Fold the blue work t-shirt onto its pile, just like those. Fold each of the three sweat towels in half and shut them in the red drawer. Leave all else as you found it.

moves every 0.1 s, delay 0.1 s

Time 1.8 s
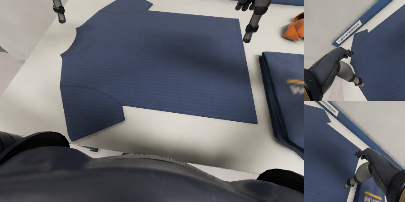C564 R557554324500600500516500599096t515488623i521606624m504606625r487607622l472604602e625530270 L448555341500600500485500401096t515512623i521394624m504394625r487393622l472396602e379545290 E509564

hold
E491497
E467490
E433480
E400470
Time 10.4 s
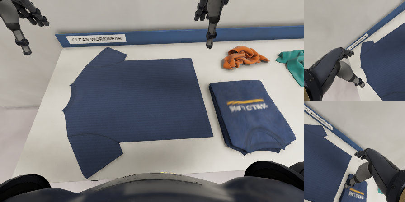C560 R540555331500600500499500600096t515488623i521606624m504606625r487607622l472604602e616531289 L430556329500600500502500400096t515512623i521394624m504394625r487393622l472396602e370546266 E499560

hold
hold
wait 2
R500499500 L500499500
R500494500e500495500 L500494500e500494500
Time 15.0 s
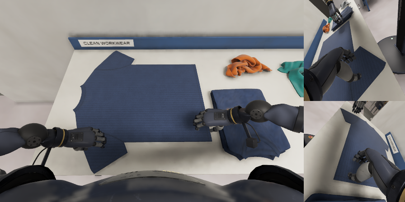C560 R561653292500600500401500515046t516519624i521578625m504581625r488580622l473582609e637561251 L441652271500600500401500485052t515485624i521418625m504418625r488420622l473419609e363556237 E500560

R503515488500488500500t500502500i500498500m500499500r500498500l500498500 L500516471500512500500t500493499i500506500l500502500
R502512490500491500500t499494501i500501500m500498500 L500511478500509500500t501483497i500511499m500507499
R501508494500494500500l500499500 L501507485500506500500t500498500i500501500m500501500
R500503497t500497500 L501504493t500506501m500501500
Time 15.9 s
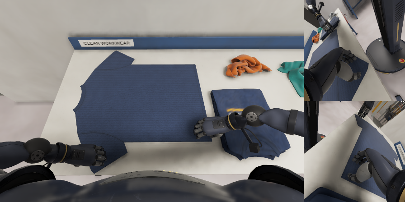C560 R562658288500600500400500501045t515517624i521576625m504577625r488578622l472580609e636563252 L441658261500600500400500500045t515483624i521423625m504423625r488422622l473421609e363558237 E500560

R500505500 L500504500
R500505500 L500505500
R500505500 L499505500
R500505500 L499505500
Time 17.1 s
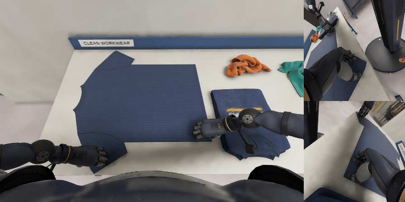C560 R562664288500600500400500501046t515516624i521576625m504577625r488578622l472580609e635566255 L441664261500600500400500500045t515483624i521423625m504423625r488422622l473421609e364562240 E500560

Ri500501500
hold
Rt500501500
hold
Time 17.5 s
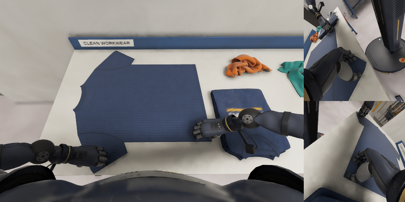C560 R562664288500600500400500501046t515517625i521577625m504577625r488578622l472580609e635566254 L441664261500600500400500500045t515483624i521423625m504423625r488422622l473421609e364562239 E500560

Rt500501501
Rm500500501
R500501500 L500501500
R500502500t500501500 L500502500
L500503500
Rm499500500 L500504500
hold
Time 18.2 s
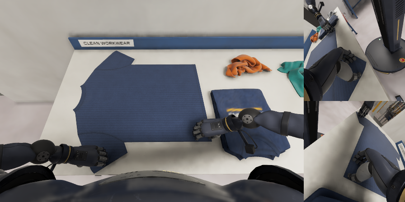C560 R562664288500600500400500501045t515517625i521577625m504577626r488578622l472580609e635566255 L441664261500600501400500500045t515484624i521424625m504424625r488422622l473421609e364562240 E500560

R500503500t500502500m500499500r500497500l500497500 Lr500503500l500503500
R499503500t500507499i500497500m500498500r500493500l500493500 L499503500t501491499i500504500m500502500r500506500l500506500
R498502500t501514497i500494499m500496499 Lt501481497i500509499m500504500
R498502500500499500500t502525494i500488498m500493498 Lt503468491i500517497m500508498r500504500
R498502500t503533489i499483496m501490497r500497500l500497500 Lt504464486i500521495m500512497r500504500l500504500
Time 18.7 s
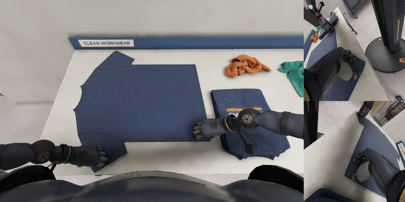C560 R562664288500600500400500501033t515525623i521573625m504574625r488572622l472573609e635566255 L441664261501600501400501500030t515472623i521429625m504426625r488428622l473426609e364562240 E500560

R498501500i499485496m501491498r500497500l500497500 Lt502477491m500510498r500506500l500506500
R498501499t501513496i500490498m500493499r500495500l500495500 L499502500t500496500i500506499m500506500r500507500l500507500
R498501499t500500502i500495500m500496501r500494500l500494500 Lt499505504i499503500m500502501r500507500l500506500
R498501500t499496503i500497500r500494500l500494500 Lt499507504i500502500m500501501r500505500l500505500
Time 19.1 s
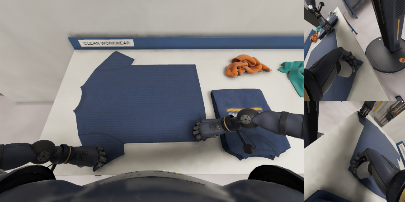C560 R561664288500600500400500500001t517547617i521562623m504564623r488567622l472569609e635567255 L441664261501600500400501500000t518451617i521440623m504436623r488434622l472433609e364563239 E500560

R498502500t499494503i500498500r500495500l500495500 L499503500t499510504i500500501m500500501r500502500l500501500
R498502500t499494503m500499501r500496500l500496500 Lt499512504i500496501m500499501r500498500l500498500
R498502500t499494502i500501501m500501501r500499500l500499500 Lt498514504i500494502m500497502r500496500l500496500
R498502500t499488504i500504502m500502502r500503500l500503500 Lt499510503i500493502r500499500l501500500
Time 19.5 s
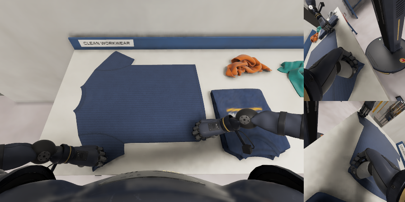C560 R560664288500600500400500500005t516541621i521559623m504561623r488561622l472563609e634567256 L441664261501600500400501500008t516462621i521440623m504437624r488436622l472434609e364563240 E500560

R498502500t499488504i501505503 Lt500502501i500498501m500498501r500504500l500504500
R497503500t500492503i501503502m500501502r500501500l500501500 Lt501492498i500503500m500501500
R498503500t501504499i501500500r500495500l501496500 Lt502481493i500510497m500504498
R498503500t502515495i500494498m500497499r500494500l501494500 Lt504471486i499516494m500508497
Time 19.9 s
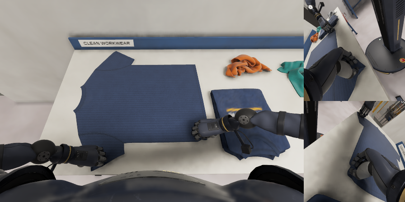C560 R559664288500600500400500500013t515533624i521561625m504562625r488564622l472565609e634567257 L441664261501600501400501500008t516461621i521439624m504436624r488439622l472437609e364563240 E500560

R498503500t503524491i499490496m500495498 L499503500t503474486i499515494m500509497r500501500l500501500
R498502500t503523490i499489496m500494498 Lr500501500l500502500
R498502500t504527485i499485494m500493497 Lt504483490i500515494m500505499r500503500l500503500
R498502500t504528484i499484493m500493497r500499500 Lt504483490l500503500
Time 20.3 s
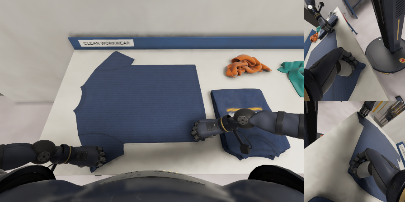C560 R558664288500600500400500500000t516544621i521558624m504558623r488558622l473560609e634568257 L441664261501600500400501500000t515447616i520443623m504444622r488440622l472438609e364563240 E500560

R498502500i499483493m500493497l500499500 Lt505482490i500517494m501505499r500503500l500503500
R498502500t504528484i499482493r500498500 Lm501505499r500502500
Rm500493498l500498500 Lt505482489i498517493m500506498r500502500l500502500
R500500500t505529483i500481492r500498500 L500500500500500500500t499511507i498500502m499500503r500505500l500505500
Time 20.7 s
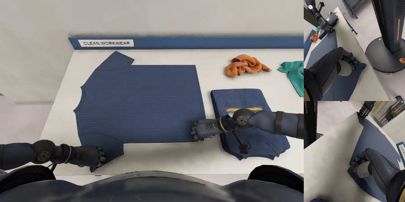C560 R557664288500600500400500500000t515545621i520559624m504557623r488557622l473559609e634568257 L441664261501600500400501499000t516447617i523444623m505444623r488443622l472442609e364563240 E500560

Ri501480492m501492497l500498500 Lt500511507i499500502m500500502
Li501502501m500502502r500505500l501505500
Rt505529483r500499500 Lt501504503i500505500m500504500r500505500l501505500
Rm500492497r500499500l500499500 Lt501498501i500505500m500504500r500505500l500505500
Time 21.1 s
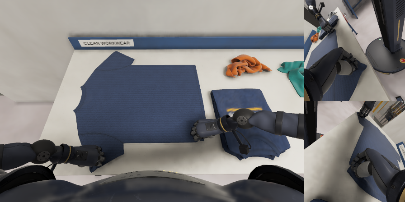C560 R557664288500600500400500500000t517546621i523558624m504556623r488555622l473557609e634568257 L442664261501600500400501499000t515457624i521444625m504446625r488449622l472447609e364563239 E500560

Li500506499m500505500l500503500
Rt504529482i497480491r500499500l500499500 Lt500496500i500507499m500505500
Ri497479491m501492496 Lt501494498m500502499
Rr500499500l500499500 L498503500t503479492i498513495m501507497
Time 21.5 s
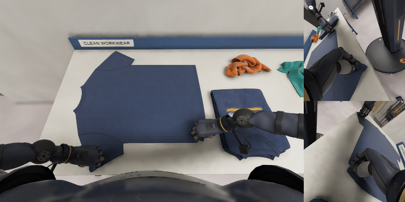C560 R557664288500600500400500500000t518547621i525558624m504555624r488554622l473556609e634568257 L442664261501600501400501499000t514457625i521447626m504450626r488453622l472451609e364563240 E500560

Ri493481492m501492496 Lt505463481i497522490m501511494
Rt503528483i490484493r500499500 Lt507457475i497526487m501513493
Ri491483493
Ri494481491 Lm503511494
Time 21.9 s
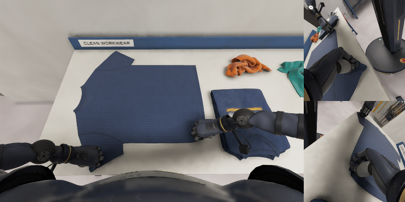C560 R557664288500600500400500500000t516549620i523558625m504555623r488553622l473555609e634568257 L441664261501600501400501499000t514449623i522449626m504451625r488453622l472451609e364563240 E500560

Ri497478490m501491496r500499500l500499500
hold
hold
Lt508465478
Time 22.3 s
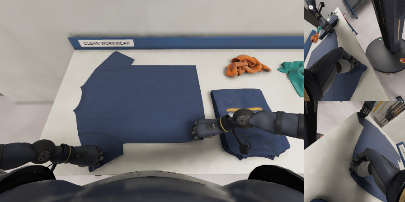C560 R557664288500600500400500500000t515549620i521558625m504556624r488552622l472554609e634568257 L441664261501600501400501499000t513446622i522449626m502453625r488453622l472451609e364563240 E500560

hold
hold
hold
hold
hold
hold
Li496525487
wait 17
L497496501i496524488
L496490501t506476486i497520491m502507496r500499500l500499500
L497492502t503500498i499502499m502497499r499493500l499494500
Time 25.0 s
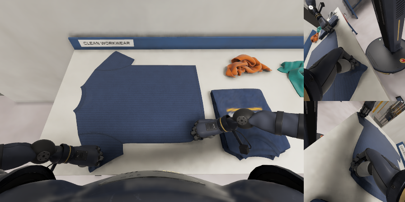C560 R557664288500600500400500500000t515549620i521558625m504556624r488552622l472554609e634568257 L441663261501600500400501499000t513445622i522449626m502453625r488453622l472451609e364561239 E500560

L498497502t502510502i499501499m501497500r500495500l500496500
L499499502500500499500t502518502i499493499m501489501r499490500l499489500
Lt501512503i500495501m500495501r500497500l501497500
L500500501t500520503i501490501m500489502r500491500l500491500
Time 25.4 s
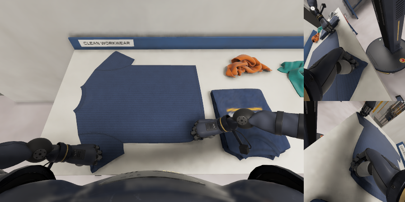C560 R557664288500600500400500500000t515549620i521558625m504556624r488552622l472554609e634568257 L440661262501600500400501500000t514449621i522447626m503451624r487447622l472445609e363560238 E500560

L500500501500500499500t500513503i500498500m500494502r500497500l501498500
L499500501t500514500i500490499m500488500r500490500l501492500
Lt500502500i499499499m500497500r500498500l500498500
L500500501t501508500i499492499m501491499r500491500l500492500
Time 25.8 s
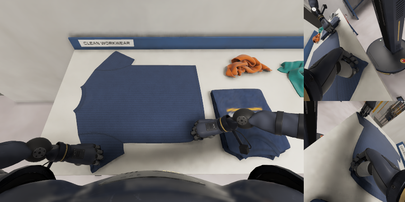C560 R557664288500600500400500500000t515549620i521558625m504556624r488552622l472554609e634568257 L440661262502600501400502500016t514469624i522437626m503438626r487438621l473437609e363559238 E500560

L500500502500500499500t501502500i499498499m501497499r500497500l500496500
Lt501511500i499490499m501489499r500489500l500489500
Lt500503500i500497500m500497500r500498500l500497500
L500500500499501499500t500510500i500490500m500490500r500491500l500490500
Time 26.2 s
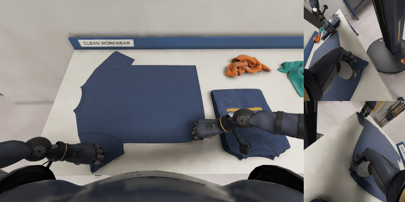C560 R557664288500600500400500500000t515549620i521558625m504556624r488552622l472554609e634568257 L440661262503600501400503500030t515475624i521431625m504430625r487430622l473428610e363560238 E500560

Lt500504500i500497500m500497500r500497500l500496500
L499501501t500511500i500489500m500489500r500489500l500491500
Ll500493500
L500500500i500494500
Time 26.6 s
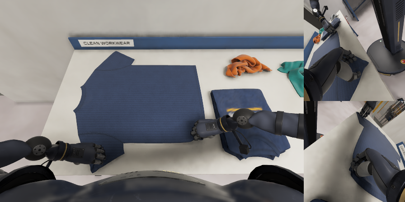C560 R557664288500600500400500500000t515549620i521558625m504556624r488552622l472554609e634568257 L440661262504600500400504501043t515482624i521424625m504424625r487424622l472422610e363560238 E500560

hold
hold
hold
L504501502
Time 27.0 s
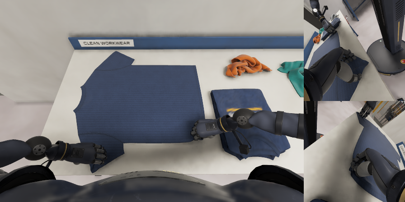C560 R557664288500600500400500500000t515549620i521558625m504556624r488552622l472554609e634568257 L440661262504600500400504500055t515488624i521419625m504418625r487418622l472416610e363560238 E500560

L507502503
L508503503
L506503503
L504503502
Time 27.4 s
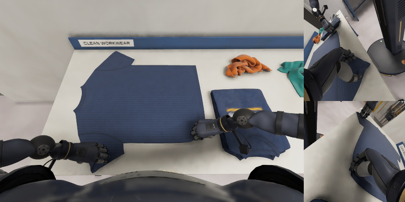C560 R557664288500600500400500500000t515549620i521558625m504556624r488552622l472554609e634568257 L443662264504600500400504500055t515488624i521419625m504418625r487418622l472416610e364563240 E500560

L501504501
hold
hold
hold
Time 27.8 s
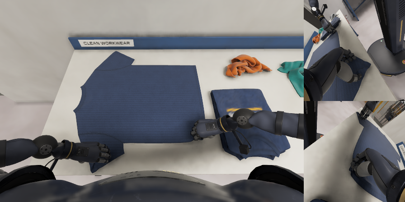C560 R557664288500600500400500500000t515549620i521558625m504556624r488552622l472554609e634568257 L443663264504600500400504500055t515488624i521419625m504418625r487418622l472416610e364564241 E500560

L500501500
L501502500
L501503500
L500503500
L500503500500500499500
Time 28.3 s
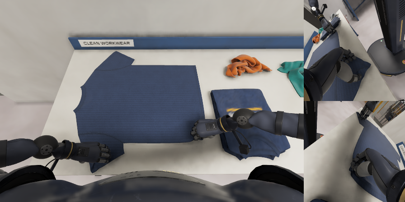C560 R557664288500600500400500500000t515549620i521559625m504556624r488552622l472554609e634568257 L443664264504600500400504500056t515488624i521419625m504418625r487418622l472416610e364564241 E500560

hold
hold
Lt500500501
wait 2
L500503500t500496500i500502500r500505500l500505500
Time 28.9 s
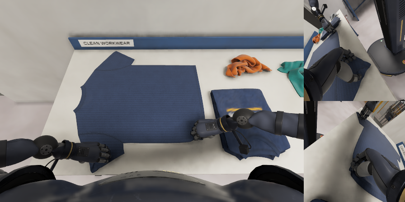C560 R557664288500600500400500500000t515549620i521559625m504556624r488552622l472554609e634568257 L443664264504600500400504500055t515488625i521419625m504418625r487418622l472416610e364564241 E500560

Lt501489499i500505500m500502500
L500502500t501483498i500509500m500504500
Lt501482497i500509499m500505499r500503500l500502500
Lt501488498i500507499m500506500r500505500l500505500
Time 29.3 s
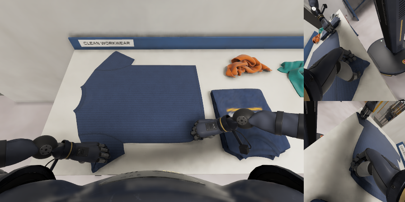C560 R557664288500600500400500500000t515549620i521558625m504556624r488552622l472554609e634568257 L443664264504600500400504500040t515477623i521425625m504420625r487423622l472421610e364564241 E500560

L501502499t500496500m500505500r500507500l500507500
L501502500t500502501m500504500r500507500l500506500
Lt500504501m500503500l500505500
L500502500t500504501r500503500
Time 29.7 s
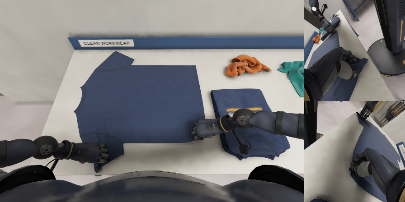C560 R557664288500600500400500500000t515549620i521559625m504556624r488552622l472554609e634568257 L443664264505600500400505500027t515471622i521430624m504427625r487431622l472429610e364564241 E500560

L500503500t500504502i500500501r500502500
Lt500505502
Lr500501500l500501500
Lt500506501i500499500
Lt500508501i500496500m500498501r500496500l500496500
Lt500512501i500494500m500496501r500491500l500491500
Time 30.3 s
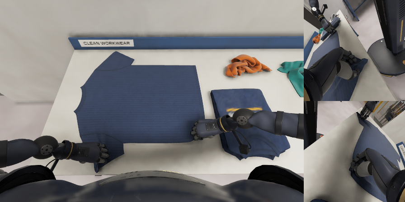C560 R557664288500600500400500500000t515549620i521559625m504556624r488552622l472554609e634568257 L443664264505600500400505500027t515471623i521430625m504428625r487433622l472431610e364564241 E500560

Lt500513501i500494500m500495500r500490500l500490499
Lt500513502i500496500
Lt500513502
Lt500513501
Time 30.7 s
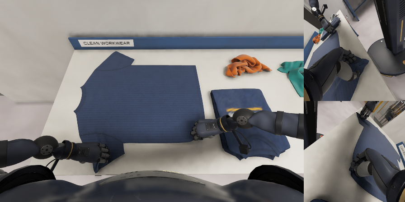C560 R557664288500600500400500500000t515549620i521559625m504556624r488552622l472554609e634568257 L443664264505600500400505500040t515478623i521423625m504423625r487423622l472421609e364564241 E500560

L498503500t500513501
Lt501510501i500501500m500502500r500501500l500501500
Lt501503501m500499500r500504500l500504500
L499504500t501492500i500503500m500501500r500505500l500505500
